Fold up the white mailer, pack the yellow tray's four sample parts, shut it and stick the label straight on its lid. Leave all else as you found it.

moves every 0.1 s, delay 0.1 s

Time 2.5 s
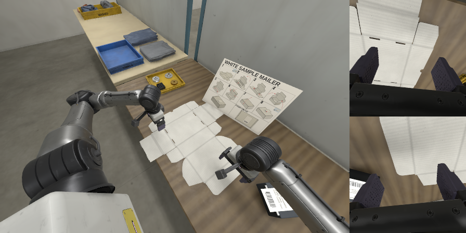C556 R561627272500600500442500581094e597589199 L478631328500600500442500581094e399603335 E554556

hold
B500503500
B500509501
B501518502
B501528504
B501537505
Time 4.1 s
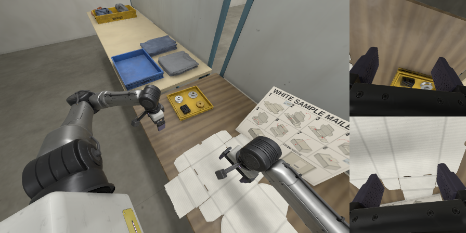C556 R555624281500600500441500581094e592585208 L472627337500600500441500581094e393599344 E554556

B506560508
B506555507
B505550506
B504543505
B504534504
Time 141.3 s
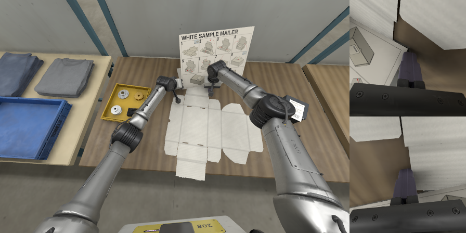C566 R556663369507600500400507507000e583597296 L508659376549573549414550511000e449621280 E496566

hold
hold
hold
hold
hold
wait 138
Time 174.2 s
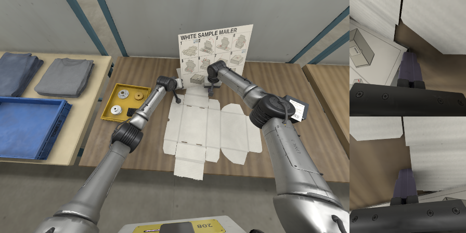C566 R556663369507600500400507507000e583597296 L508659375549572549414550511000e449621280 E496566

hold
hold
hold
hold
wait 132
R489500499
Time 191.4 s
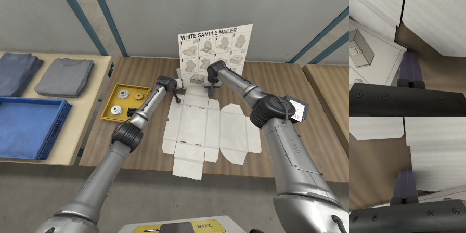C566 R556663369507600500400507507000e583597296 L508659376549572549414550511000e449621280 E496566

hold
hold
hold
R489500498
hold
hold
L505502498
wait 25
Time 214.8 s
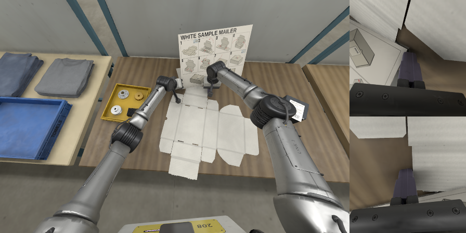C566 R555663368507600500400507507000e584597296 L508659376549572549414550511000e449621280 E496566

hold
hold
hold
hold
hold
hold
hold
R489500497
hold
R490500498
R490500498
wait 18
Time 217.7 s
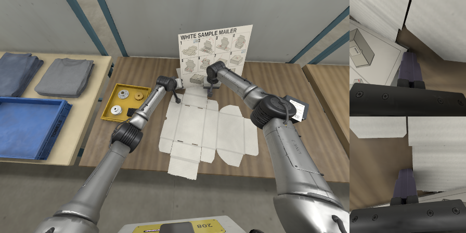C566 R555663368507600500400507507000e584597296 L508659376549573549414550511000e449621280 E496566

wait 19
R495500499 L503501498
R500499500500498502510 L499499499500501499510
R504494499 L494496498
R507487496501499501540 L491491496499500500540
R506478486503497501540 L494485489496502504540
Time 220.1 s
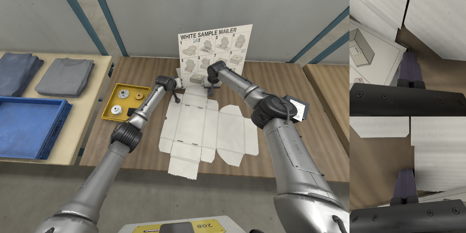C566 R556661368506600500400506505000e588596295 L506657375549572548415551512000e446622280 E496566

R503472474506494502540 L500480481494504508540
R496473464507493502540 L499480473491505511540e486495503
R487479456507493502540 L494483467489505513540e484494504
R479486452507493502540 L486487464488506514540
R477490450506493502540 L484492462487507514540
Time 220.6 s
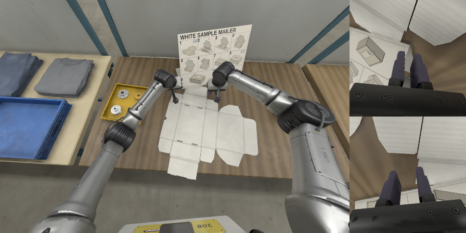C566 R553648351502599512400503495038e610592285 L504647362538586534408536512023e438620281 E496566

R478496449506494502540e519500486 L484498460487507514540
R480502449506494502540e516502487 L486504460488506514534
R482509449505494502533e513507487 L487509461489505513500
R483514448505495502500e508512488 L488513461490505512500
R482516449505495502500e506514489 L489515461490505511500
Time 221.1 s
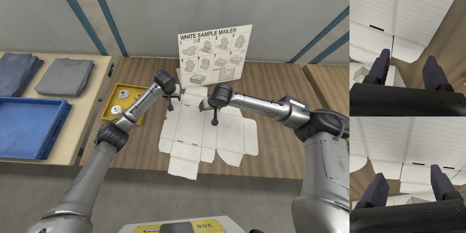C566 R542649323497597524401501484083e618594278 L496648341518598511403516517068e432623279 E496566

R483516449505495502500e503515491 L489515461490505510500
R488511463504496501500e501512494 L492511471493504508500
R495504484
R499500498 L499501499
hold
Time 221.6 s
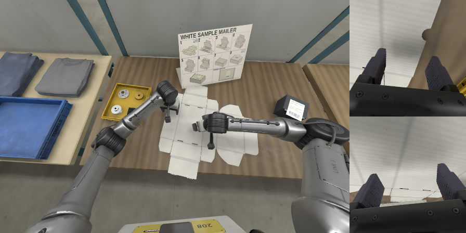C566 R536654305493595531403500478094e619599275 L492654327505600499403505522070e429626276 E496566

L500500500
hold
hold
R500501500 L501501500
hold
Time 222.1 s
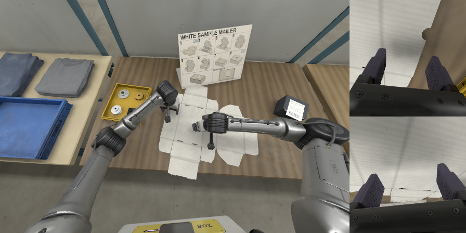C566 R536654305493595530403500478094e619599275 L492654327505600499403505522070e429626276 E496566

hold
hold
hold
R499508500 L499504500
R499515500 L499510499
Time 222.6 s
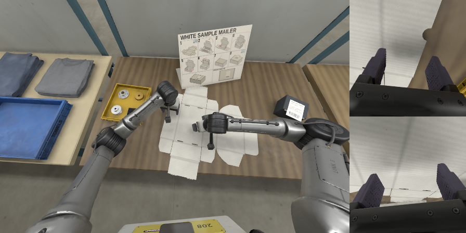C566 R536655305493595530403500478094e619600275 L492654327505600499403505522070e429626276 E496566

R499518500 L499512499
R499516500 L499511500499499500500
R500510500 L499507500
L500502500500500500500
hold
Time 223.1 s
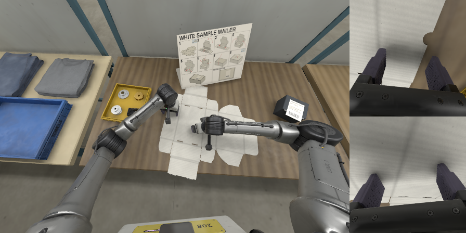C566 R536661305493595530403500477093e618603274 L492659327505600498402506521070e429628274 E496566

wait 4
L499499500
hold
hold
hold
R500507500 L498505500
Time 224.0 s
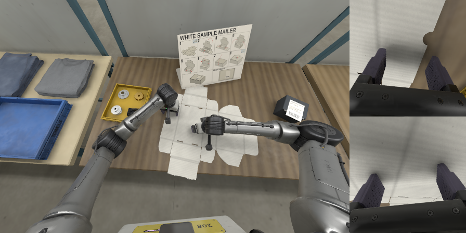C566 R536661305492595530403499477093e618603274 L492659327505600499402505521070e429628275 E496566

R500508500 L498510500
L501510499
L505507498
L509503498
L511501497
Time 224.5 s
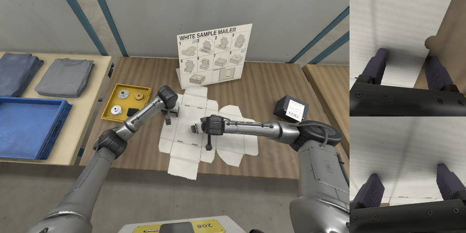C566 R536661305493595530403500477093e618603274 L493663327505600499402505521071e431629274 E496566

L509499497
L505496498
L506492498
L506489497
R500508500 L507487497
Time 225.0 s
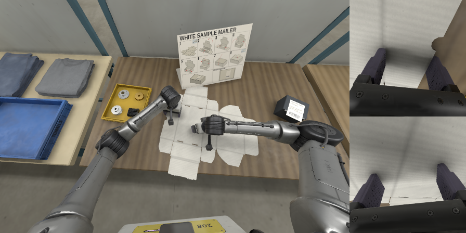C566 R536661305493595529403500478093e618603274 L495661327504600499402504521072e432628275 E496566

L509487497
L510487497
L509488497
L499495499499500495500
L489504501499500493500
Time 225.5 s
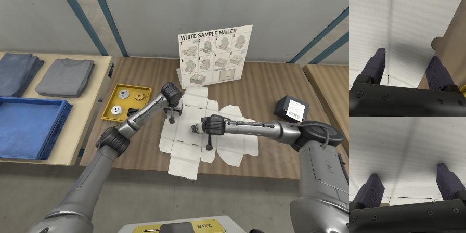C566 R536661305492595529403499478093e618603274 L496655327504600499402505521072e432627276 E496566

L487513501498500492500
L492517500498500491500
L503511498498500491500
L510503497499500493500
L510496498499500496500
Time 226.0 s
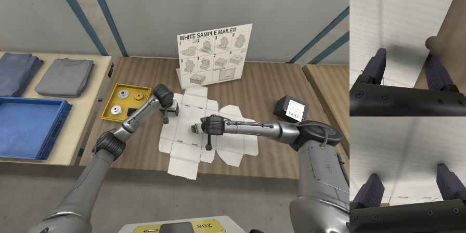C566 R536661305493595530403500478093e618603274 L494660327520598496404520521070e429631272 E496566

L507492498
L509489497500500501500
L511488497501500503500
L513488496501501503500
R500508500501499500500 L514487496501501503500
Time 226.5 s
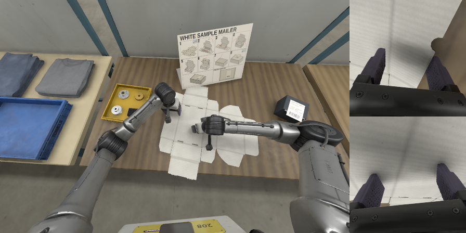C566 R536661305493595530402500478093e618603274 L496655327517599496404517521073e431629274 E496566

L516487495501500503500
L517488495501500502488e507489510
L516490496501500502500e504486511
L514492497501500502476e506487510
L515494499501500501500e509489508
